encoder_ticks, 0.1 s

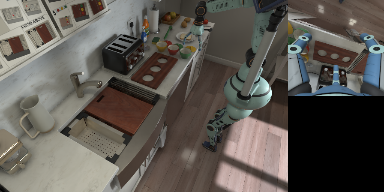R joints -24 4 102 -2 71 -66, 386 163 548, -1 0 -100, 0 100 0, 133, tips 0 -75 146, 64 37 147, -64 37 146. Torso joints 320. Base. Camera -136 1328 1299, 45 -52 -73, -76 -65 -1
1779,2095,3203,2029,2855,1298,133,0,-75,146,64,37,147,-64,37,146,320,0,0,2048

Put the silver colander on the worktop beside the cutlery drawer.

1778,2096,3203,2029,2855,1299,133,0,-75,146,65,37,146,-65,38,146,320,3,19,2051
